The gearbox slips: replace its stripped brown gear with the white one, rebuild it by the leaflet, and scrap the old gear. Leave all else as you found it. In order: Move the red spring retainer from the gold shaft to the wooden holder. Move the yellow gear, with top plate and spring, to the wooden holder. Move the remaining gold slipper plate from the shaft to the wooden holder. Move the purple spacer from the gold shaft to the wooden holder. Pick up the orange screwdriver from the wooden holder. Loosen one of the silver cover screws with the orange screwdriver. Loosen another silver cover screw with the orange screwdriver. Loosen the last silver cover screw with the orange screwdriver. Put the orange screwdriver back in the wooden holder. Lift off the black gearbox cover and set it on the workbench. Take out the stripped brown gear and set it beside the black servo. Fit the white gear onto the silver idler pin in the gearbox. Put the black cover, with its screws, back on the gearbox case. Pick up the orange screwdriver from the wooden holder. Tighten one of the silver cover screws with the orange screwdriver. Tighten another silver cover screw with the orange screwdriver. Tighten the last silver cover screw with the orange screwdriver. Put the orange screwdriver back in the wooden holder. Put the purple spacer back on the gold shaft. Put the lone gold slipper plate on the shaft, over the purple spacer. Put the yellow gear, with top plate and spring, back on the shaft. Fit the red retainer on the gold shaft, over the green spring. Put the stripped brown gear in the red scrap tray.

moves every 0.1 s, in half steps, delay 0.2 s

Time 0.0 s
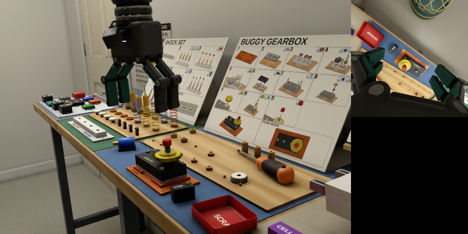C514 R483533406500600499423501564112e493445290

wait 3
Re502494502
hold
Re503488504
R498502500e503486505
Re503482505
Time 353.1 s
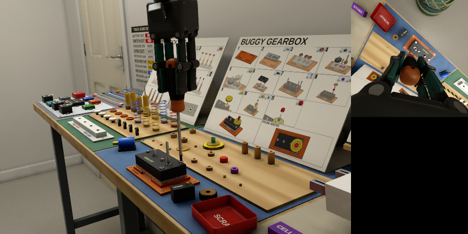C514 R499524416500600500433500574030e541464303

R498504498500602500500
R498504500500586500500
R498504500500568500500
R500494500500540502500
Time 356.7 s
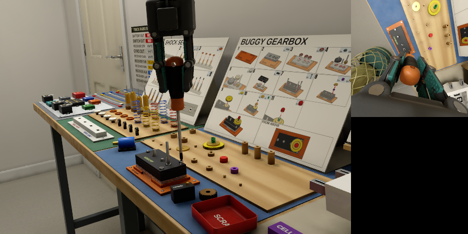C514 R498523415501600501599500484030e541468303

hold
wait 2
R500502500
R500496500
R500494500
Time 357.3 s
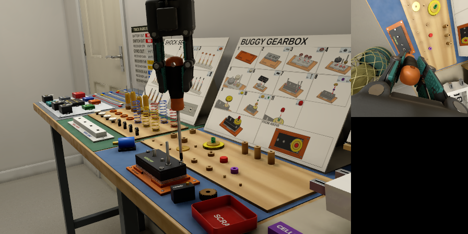C514 R498523415501600501599499484030e541468303

R498496500
R498504500
R498512500
R500510500
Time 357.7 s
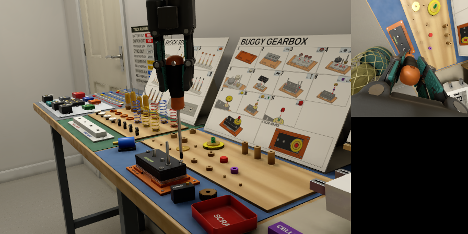C514 R498523415500600500599500484030e541467303

R500504500
hold
hold
R500504500500542500500
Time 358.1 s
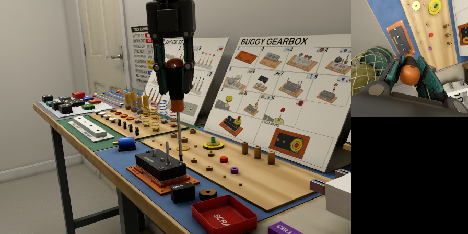C514 R498524415500600500599500484030e541467303

R500504502500586500500
R500504502500604500500
R498504502500604500500
R498504502500608500500
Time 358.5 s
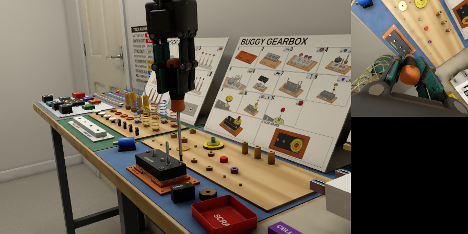C514 R498524415500600500585500447030e541466303

R500504502500606500500
R500504500500606502500
R500504500500606500500
R500504502500606500500e505596503
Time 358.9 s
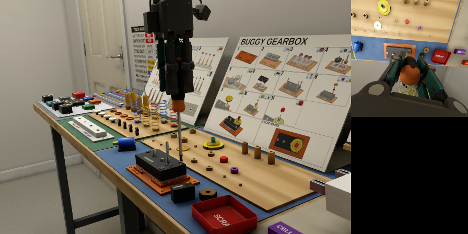C514 R498524416500600500523500403030e541461303

R500504502500606500500
R504506499500618502500
R502504500500616502500
R498504500500608500500
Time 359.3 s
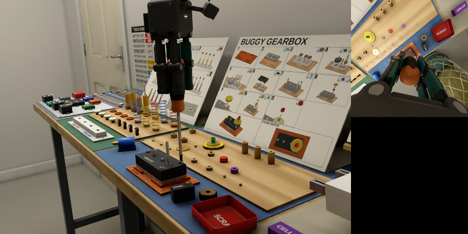C514 R498524416500600500440500420030e541469303

R498504500500604498500
R500504500498606500500
R502504500500606502500
R500504500500606502500
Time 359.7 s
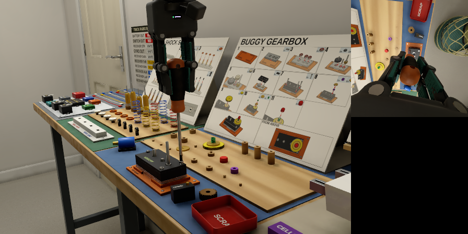C514 R498524416501600500403501476030e541466303

R500504500500606500500
R498504500498606500500
R500504500500606502500
R500504500500606502500
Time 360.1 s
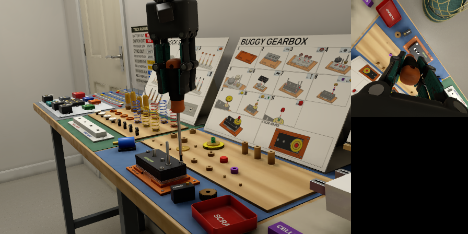C514 R499524416501600500420500559030e541460303

R500504500500604502500e506596499
R498504500500602500500
R502506500500600500500
R502502500502576500500
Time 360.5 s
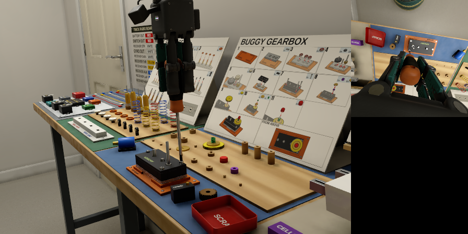C514 R498524416500600500480500598030e541467303

R498494498502540500500
R498486500500506500500
R500486502498458500500
R500494502500418500500
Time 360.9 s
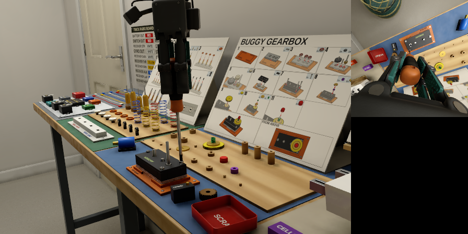C514 R498523415500600500514500599030e541467303

R500498500500400500500
R498498500500396498500
R498500500500396498500
R498500500500396500500
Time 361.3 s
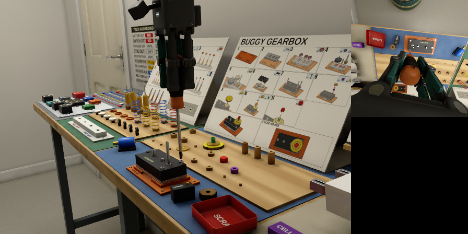C514 R499522415500600500449500586030e541463303

R500498500500398500500
R500498500500396500500
R498498502500396500500
R498500502500396500500
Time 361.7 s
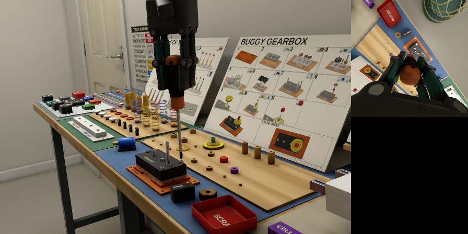C514 R499522415500600500406500534030e541461303

R498500500500396500500
R498500500502396500500
R498498500502396500500
R498498500500394498500e507610505
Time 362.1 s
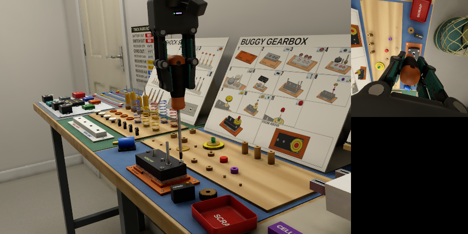C514 R498522416500600500414500450030e540458303

R498498500500396498500
R502506498500384498500
R502502498500386500500
R498496498500394500500
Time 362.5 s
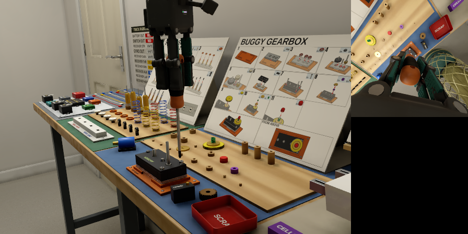C514 R498522416500600500462500407030e541468304

R496496501500396500500
R498500500500396500500
R502502500500396500500
R500500498502396500500
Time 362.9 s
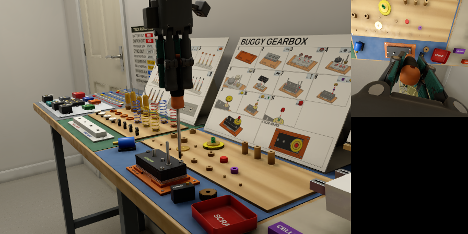C514 R498522416500600500541500409030e541467303

R498498498502398500500
R498498500500414498500
R500500500500434498500
R500508500500462500500
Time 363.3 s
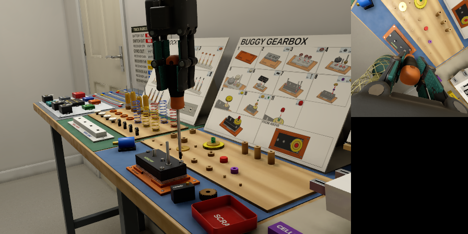C514 R498522415500600500595500468030e541463303

R500514498
hold
R498504500
hold
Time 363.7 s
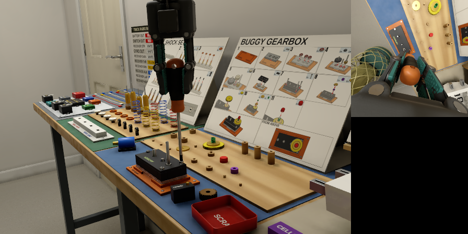C514 R498524415500600500599500484030e541463303

hold
hold
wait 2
R500504502500544500500
R500504502500586500500e500498500
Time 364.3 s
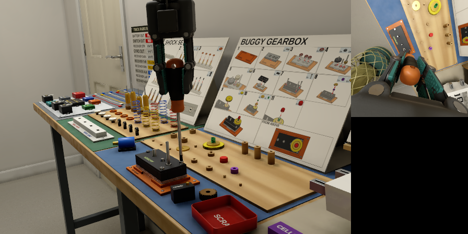C514 R498524415500600500599500484030e541463303

R498504502500604500500e502504498
R498504500500606500500
R500504500500606502500e498498502
R500504502500606502500e500504500
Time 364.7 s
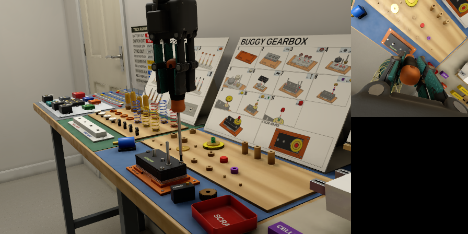C514 R498524416500600500573500432030e541463303

R498504502500606500500
R498504502500606500500e500494500
R498504500500608500500e500502500
R500504500500606502500
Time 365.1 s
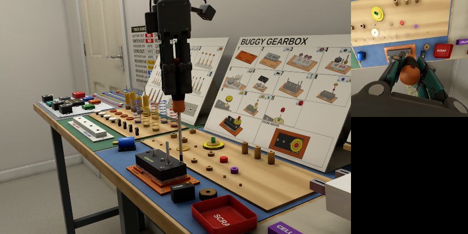C514 R498524416500600500504500400030e541461303

R500504502500606502500e500498500
R500504502500606500500e500500500
R500504500500606500500e500500500
R500504500500606500500
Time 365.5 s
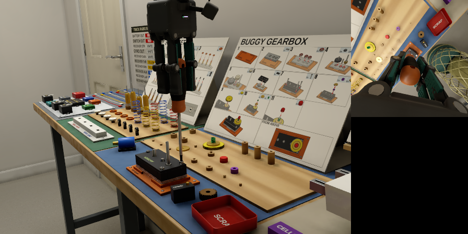C514 R498524416500600500432500427030e541460303

R500504500500608500500e500498500
R500504500500606500500
R500504500500606502500e501500496
R500504500500604502500e500502500
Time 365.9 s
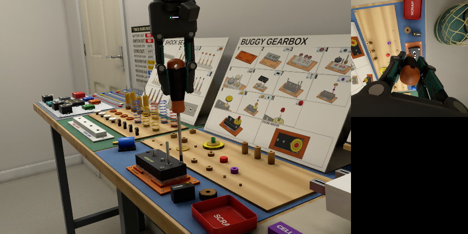C514 R498524416500600500400500506030e540459303

R500504500500606500500
R500504500500606500500e498496502
R500504500500606500500
R500504500500604500500e500498500
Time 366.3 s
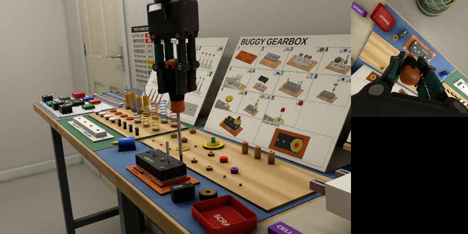C514 R499524416500600500433500574030e540458303

R500504500500602500500
R500504500500588500500e500498500
R498502500500568500500
R498494500500538500500
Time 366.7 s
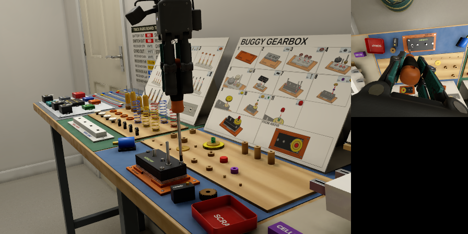C514 R499524415500600500499500600030e540456303

R500486500500506500500
R500486500500458500500e501502496
R498492500500418500500e500510502
R498500500500400500500e500508502
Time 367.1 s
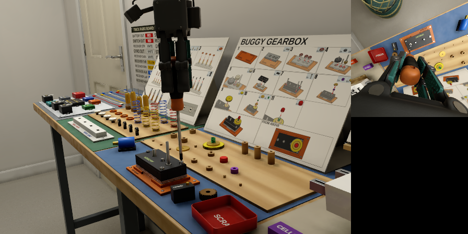C514 R499522415500600500502500600030e540456303

R500500502500396500500e500506502
R500500502500396498500e500506502
R498498500502396498500e502508498
R498498500500396500500
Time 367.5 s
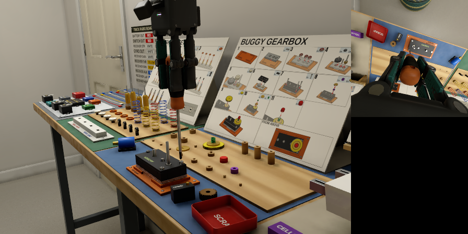C514 R499522416500600500440500580030e540457303

R498500500500396500500e500508502
R498500502500398500500
R498500500500396500500e502508498
R498498500500396500500e500512502
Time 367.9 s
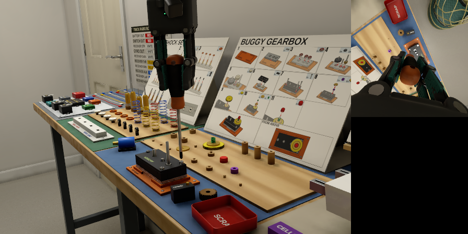C514 R499522416500600500401500515030e540458303

R498500500500396498500
R498500500500394498500e502504498
R498498500500394500500
R498500500500398500500e502508498
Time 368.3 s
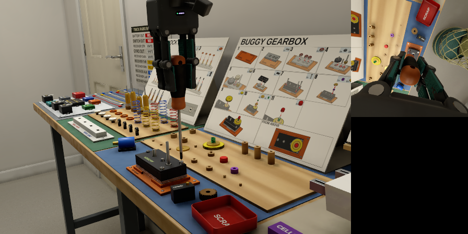C514 R498522416500600500426500433030e541460303

R498498500502398500500e502512498
R498500498500396500500
R500498500500394500500e500504500
R498500500500396500500
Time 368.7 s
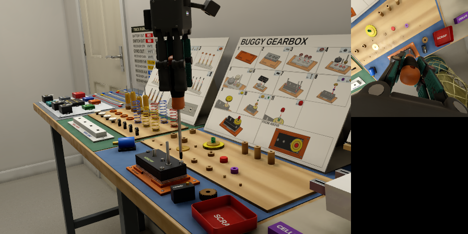C514 R498522416500600500483500401030e541461303

R498500500502396498500e502510498
R500498498502396498500
R500500498500396500500e500506500
R500500500500400500500
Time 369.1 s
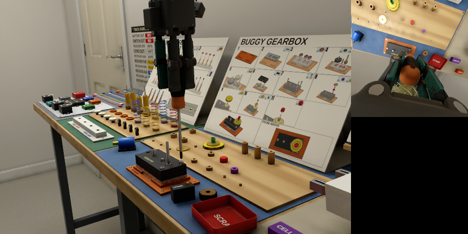C514 R498522416500600500558500419030e541462303

R498500500500414500500e500504500
R498498500500434500500
R498508498500462500500
R500514500e502512498
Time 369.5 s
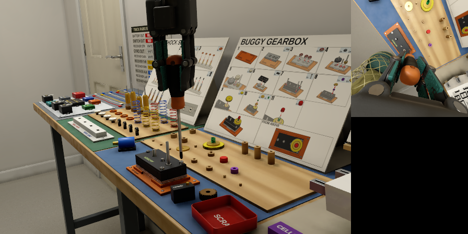C514 R498523416500600500597500474030e541463303

hold
R500504500
hold
hold
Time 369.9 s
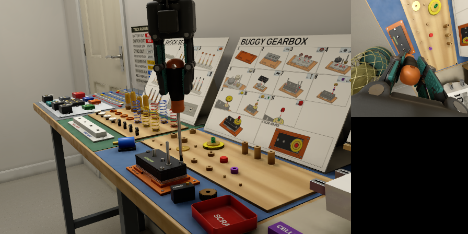C514 R498524415500600501599500484030e541464303

R498504502498544500500e499498504
R498504502498588500500e499496504
R498504502500604500500e499500504
R500504500500604500500
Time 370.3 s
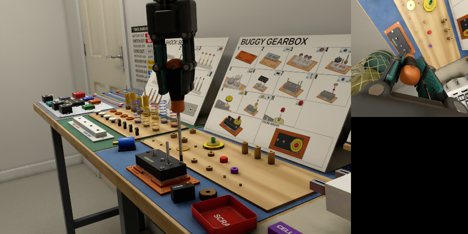C514 R498524416500600500589500455030e541463303

R500504500500606502500e500502500
R500504500500606502500
R500504500500606500500e500500500
R498504502500606500500
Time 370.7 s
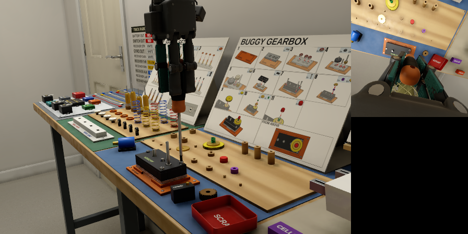C514 R498524416500600500532500405030e541463303

R498504502500604500500e500498500
R500504500500606502500e500504500
R500504500500606502500
R500504500500606502500e498496502
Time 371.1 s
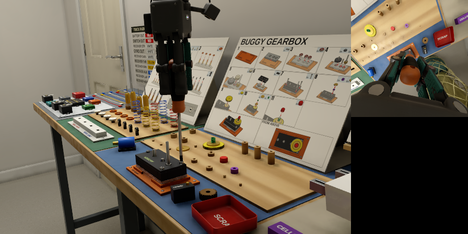C514 R498524416500600500456500410030e541462303

R500504500500606500500e500502500
R500504500500606500500
R500504500500604502500e498496502
R500504500500606500500e500500500
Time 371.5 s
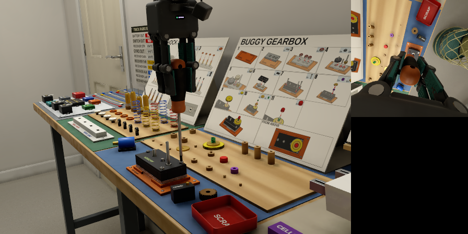C514 R498524416500600500409500458030e541461303

R500504500500606500500
R500504500500606502500e498496502
R500504500500606500500e500502500
R498504500500606500500
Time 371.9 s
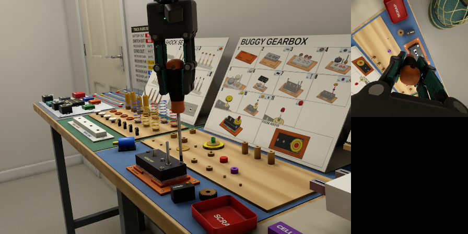C514 R499524416500600500410500543030e541460303

R500504500500606502500e498496502
R500504500500606502500e500502500
R500504500500602500500
R498504500500588500500e500498500
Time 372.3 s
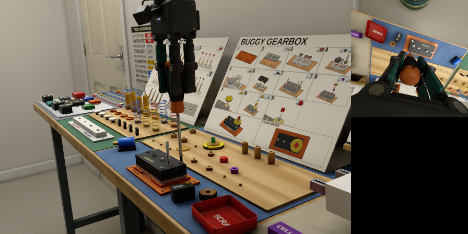C514 R499524415500600500457500590030e540459303

R498502500500568500500
R500494500500538500500
R500486500500506500500
R500486500500460500500e500500500
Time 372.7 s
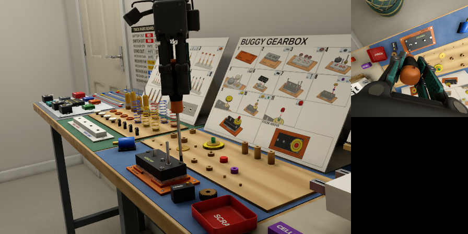C514 R499524415500600500515500599030e540458303

R498492500500418500500e500508502
R498500500500400500500e500510502
R500500502500396500500
R500500502500396498500e502504498
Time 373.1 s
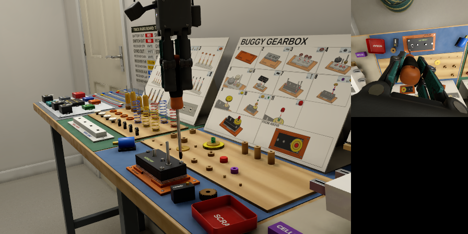C514 R498522415500600500466500594030e540458303

R498498500502396498500e502508498
R498500500500396500500e502508498
R500500500500396500500e500504500
R498500500500396500500e500510502
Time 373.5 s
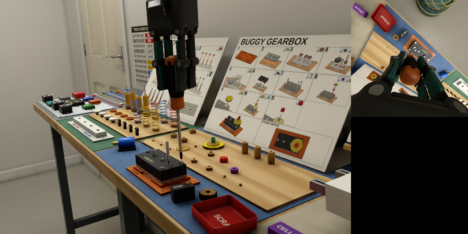C514 R498522416500600500414500551030e541459303

R498498500500396498500
R498500500500396498500e500506502
R498498502500396500500
R500500500500396500500e500504500
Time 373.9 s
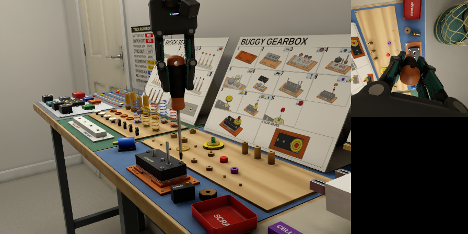C514 R499522416500600500403500477030e541460303

R500498500500396500500e500506500
R498500500500396500500e500512502
R498498500502394500500
R498500500502396500500e500502500
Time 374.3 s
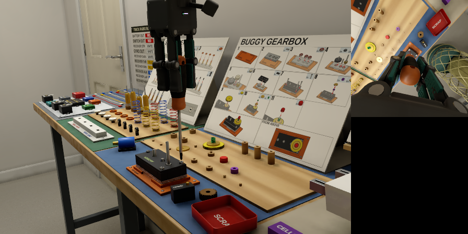C514 R498523416500600500456500410030e541462303

R498500498500396498500e502508498
R498500500500396498500
R498500500500396500500e500502500
R498498500500396500500e500506500
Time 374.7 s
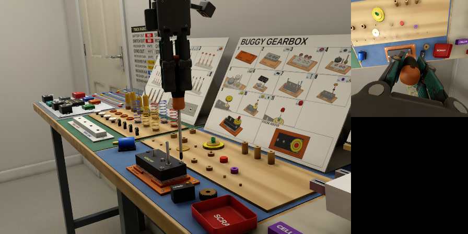C514 R498523416500600500532500405030e541462303

R500500498500398500500e500506500
R500498500500400500500e502506498
R500498500500414500500
R500500500500434500500e500504500
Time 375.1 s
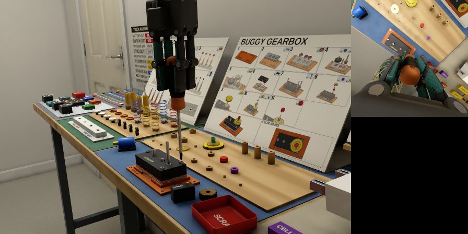C514 R498523416500600500584500446030e541463303

R498508500500462500500
R498514500
R500510500
hold
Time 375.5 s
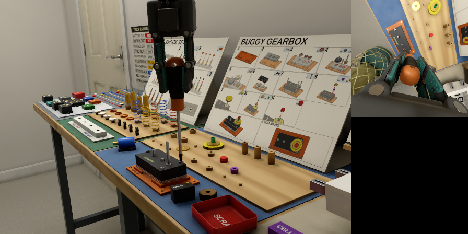C514 R498524416500600500599500484030e541465303

hold
R498504500500544500500e500500500
R500504500500586500500e500500500
R500504502500604500500e499500504
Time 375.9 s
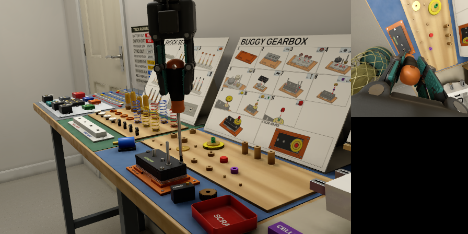C514 R498524416500600500598500481030e541465303

R500504502498606500500e499500504
R500504502500606500500
R500504500500608500500e500500500
R500504500500606500500
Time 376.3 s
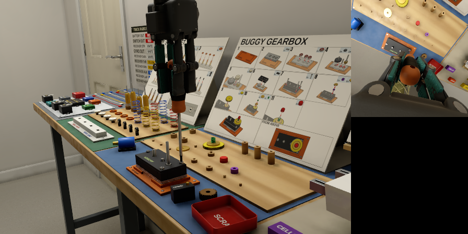C514 R498524416500600500558500419030e541464303

R500504500500606500500e500498500
R500504502500606500500e500500500
R500504500500606500500e500500500
R500504500500606502500e500500500
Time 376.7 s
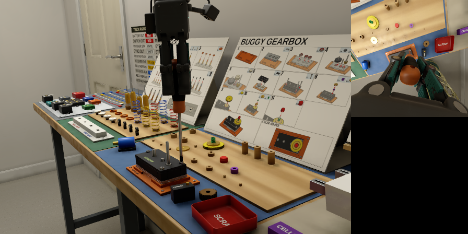C514 R499524416500600500484500401030e541463303

R500504500500606500500
R500504500500604500500e500500500
R500504502500606500500
R500504500500606500500e501500496
